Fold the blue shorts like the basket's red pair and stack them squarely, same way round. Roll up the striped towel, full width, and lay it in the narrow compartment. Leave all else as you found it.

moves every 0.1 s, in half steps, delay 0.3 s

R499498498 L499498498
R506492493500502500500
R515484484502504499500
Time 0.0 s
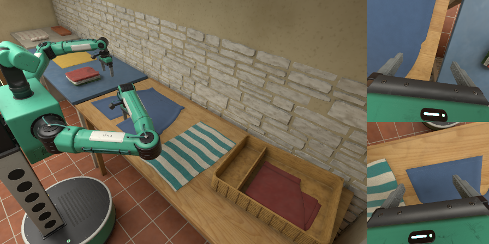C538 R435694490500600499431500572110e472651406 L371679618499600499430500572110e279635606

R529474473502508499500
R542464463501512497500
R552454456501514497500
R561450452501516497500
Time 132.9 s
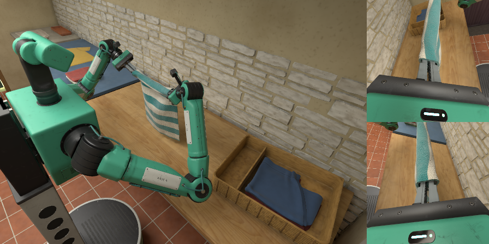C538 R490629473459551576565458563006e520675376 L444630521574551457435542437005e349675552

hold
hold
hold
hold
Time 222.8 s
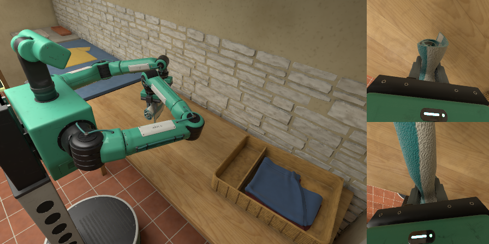C538 R465679501500600500596500472029e514640424 L477679546500600500596500472028e386642555

hold
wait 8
B503495497
B508487491
L503498496 B514477484
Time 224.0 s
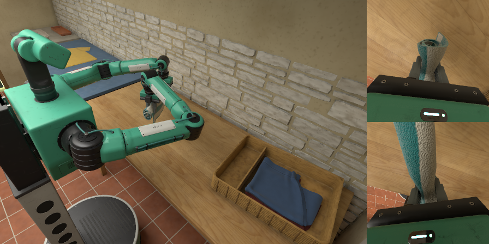C538 R464679501500600500596500471029e514640424 L478679546500600500596500471028e386642555

B519469478
B523460472
B527453468
B530448464
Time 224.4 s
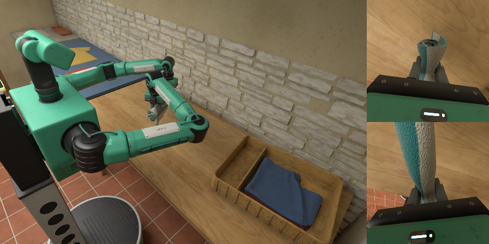C538 R474679496500600499595500468029e520640419 L489679540500600499595500468028e395642553

B533444461
B534440458
B535439458
B534440458
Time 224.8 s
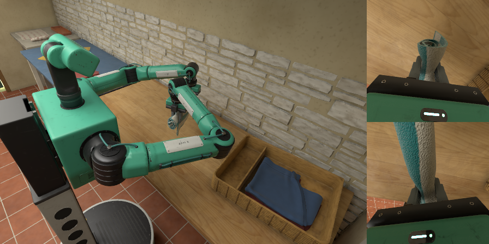C538 R504679479500600500591500459029e541640399 L524679521500600500591500459028e429642544

B533442459
R495498498 B530446462
B528453467
B524459471
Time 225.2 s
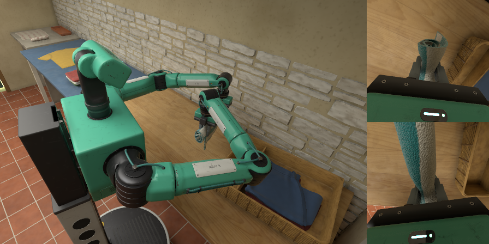C538 R540679453500600500585500448029e566640370 L564679493500600500585500448028e472642527

B520467476
B515475482
B509485489
hold
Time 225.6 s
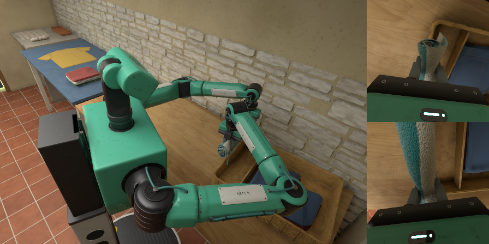C538 R564679430500600500580500440029e584640344 L592679467500600500580500440028e506642509

hold
hold
hold
hold
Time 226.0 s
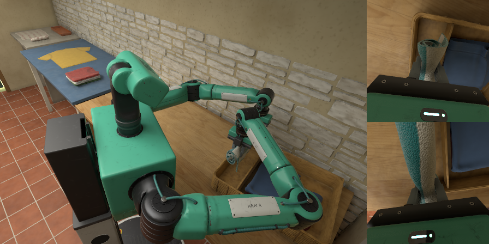C538 R571679423500600500578500438029e589640334 L600679460499600500578500438028e518642502

hold
hold
hold
hold
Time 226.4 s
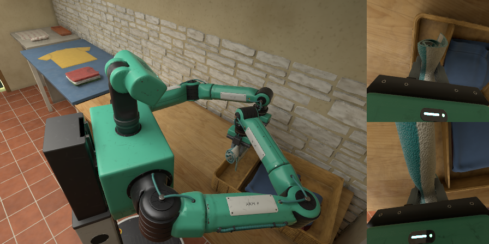C538 R570679424500600500579500438029e589640334 L600679460500600500578500438028e518642502

hold
hold
hold
hold
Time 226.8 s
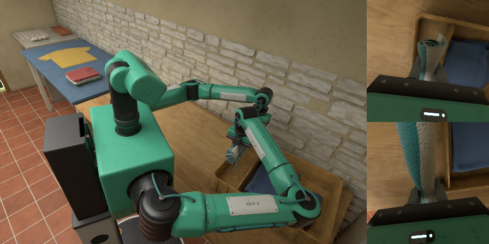C538 R570679424500600500579500438029e589640334 L599679460500600500578500438028e518642502

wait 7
R496508500 L496508500
R494518501 L492518502
R490530502 L488530503
R490538502 L486538504
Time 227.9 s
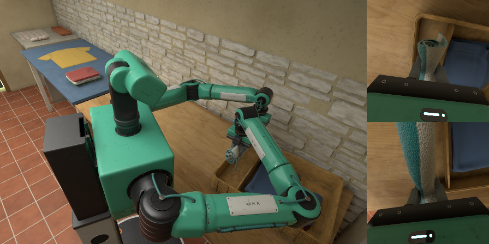C538 R570679424500600500579500438029e589640334 L599679460500600500578500438028e518642502

R487548501 L486546502500498500500
R490550502502498499500 L490548502
R490554502 L492554502
R493554503500500500500 L493554503
